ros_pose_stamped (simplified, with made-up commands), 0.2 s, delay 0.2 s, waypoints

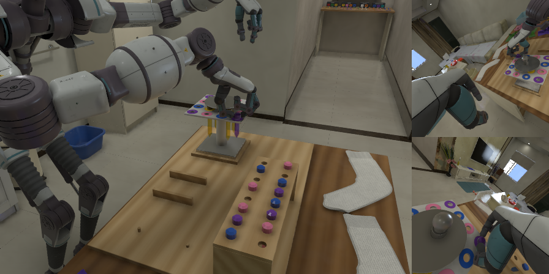R 785 99 176, 3 1 -100, 89 45 3, 8, tips 24 37 133, 26 76 135, 9 55 79. L 672 483 346, 1 0 -100, -91 42 -1, 17, tips 22 -32 153, 23 -85 155, 9 -54 93. Base. Camera 1095 -751 571, -39 80 -45, 90 44 -1
right_pose: {position: {x: 0.7854, y: 0.0986, z: 0.1765}, orientation: {x: 0.522, y: 0.853, z: 0.013, w: 0.010}}
right_gripper: {position: 0.0080}
right_thumb: {thumb_x: 0.0241, thumb_y: 0.0373, thumb_z: 0.1329}
right_index: {index_x: 0.0265, index_y: 0.0763, index_z: 0.1351}
right_middle: {middle_x: 0.0086, middle_y: 0.0551, middle_z: 0.0794}
left_pose: {position: {x: 0.6721, y: 0.4828, z: 0.3464}, orientation: {x: -0.538, y: 0.843, z: -0.002, w: 0.003}}
left_gripper: {position: 0.0174}
left_thumb: {thumb_x: 0.0216, thumb_y: -0.0318, thumb_z: 0.1533}
left_index: {index_x: 0.0227, index_y: -0.0850, index_z: 0.1553}
left_middle: {middle_x: 0.0088, middle_y: -0.0542, middle_z: 0.0925}
base: {forward: 0.0000, left: 0.0000, turn_left: 0.000}

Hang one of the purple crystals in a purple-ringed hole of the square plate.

right_pose: {position: {x: 0.7959, y: 0.0842, z: 0.2145}, orientation: {x: 0.522, y: 0.853, z: 0.010, w: 0.009}}
right_gripper: {position: 0.0176}
right_thumb: {thumb_x: 0.0246, thumb_y: 0.0297, thumb_z: 0.1339}
right_index: {index_x: 0.0255, index_y: 0.0848, index_z: 0.1351}
right_middle: {middle_x: 0.0086, middle_y: 0.0541, middle_z: 0.0854}
left_pose: {position: {x: 0.6725, y: 0.4825, z: 0.3467}, orientation: {x: -0.537, y: 0.844, z: 0.000, w: 0.005}}
left_gripper: {position: 0.0168}
left_thumb: {thumb_x: 0.0217, thumb_y: -0.0319, thumb_z: 0.1533}
left_index: {index_x: 0.0227, index_y: -0.0849, index_z: 0.1552}
left_middle: {middle_x: 0.0088, middle_y: -0.0543, middle_z: 0.0927}
base: {forward: 0.0004, left: 0.0002, turn_left: 0.000}
